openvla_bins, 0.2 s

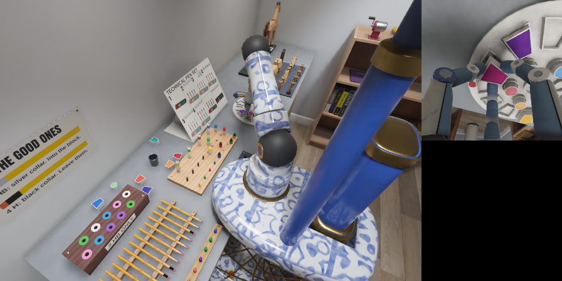R 216 -148 1251, -2 70 71, 55 -59 60, 27, tips 0 -19 146, 20 12 147, -19 12 147. Base. Camera 822, 2 -71 -70

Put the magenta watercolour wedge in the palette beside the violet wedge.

127 130 129 128 131 131 21 128 128 128 128 128 128 128 128 128 128 128 128
